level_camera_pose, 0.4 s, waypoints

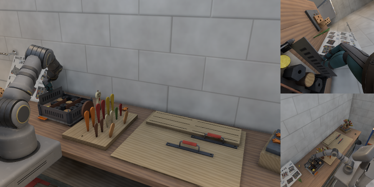R -553 520 1321, 6 96 26, -85 -9 52, 0, tips 13 32 104, 19 42 105, 3 45 104. Base. Camera 657, 0 38 93, 100 -1 0
R362630580506596526415491552000t500500500i500500500m500500500 B500500500

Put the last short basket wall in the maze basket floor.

R362640580506596526415491552000t501513496i498492496m500496498
